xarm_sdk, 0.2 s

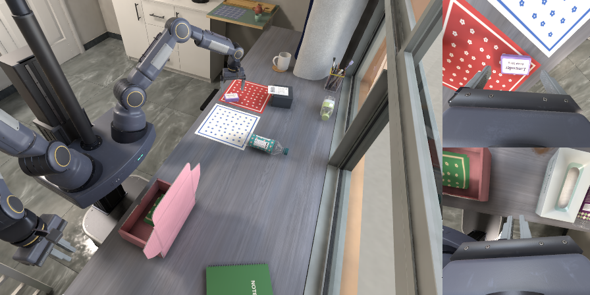R 333 -376 193, 23 8 -97, 32 -95 0, 13. L 330 679 80, 0 0 -100, -80 -60 0, 106. Base. Camera 781 -393 891, -28 60 -75, 89 46 4
right.set_servo_cartesian([332.6, -376.3, 192.6, -180.0, -14.1, 18.8])
right.set_gripper_position(97)
left.set_servo_cartesian([329.8, 678.7, 79.7, 180.0, -0.1, -52.9])
left.set_gripper_position(816)
base.move(0.0, 0.0, 0.0)

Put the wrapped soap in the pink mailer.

right.set_servo_cartesian([332.7, -375.8, 192.7, -180.0, -14.0, 18.8])
left.set_servo_cartesian([326.8, 684.2, 52.4, 179.9, -0.1, -52.9])
left.set_gripper_position(746)
